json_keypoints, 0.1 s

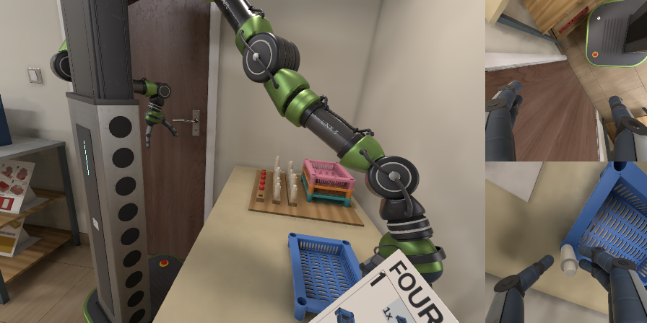R 46 -822 79, 3 4 -100, 39 92 5, 36, tips 0 -27 145, 12 26 147, -12 26 147. L 207 206 164, 29 -3 -96, -95 9 -29, 126, tips 0 75 145, 12 -74 147, -12 -74 147. Base. Camera -393 -795 437, 75 59 -31, 64 -76 8
{"right": {"points": [41.5, -827.1, 198.6, 34.7, -847.8, 77.3, 56.6, -796.0, 80.3], "thumb": [0.0, -27.2, 145.4], "index": [11.5, 26.1, 146.6], "middle": [-11.5, 26.3, 146.7]}, "left": {"points": [172.1, 209.8, 279.2, 137.5, 213.0, 143.1, 276.5, 199.4, 185.8], "thumb": [0.0, 75.2, 145.4], "index": [11.5, -74.1, 146.5], "middle": [-11.5, -74.1, 146.5]}, "base": [0.0, 0.0, 0.000]}

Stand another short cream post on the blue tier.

{"right": {"points": [41.5, -826.9, 198.9, 33.0, -851.5, 77.3, 58.2, -792.0, 80.8], "thumb": [0.0, -31.9, 145.3], "index": [11.5, 30.5, 146.5], "middle": [-11.5, 30.7, 146.6]}, "left": {"points": [172.0, 210.0, 279.1, 137.4, 213.1, 143.0, 276.4, 199.6, 185.7]}}
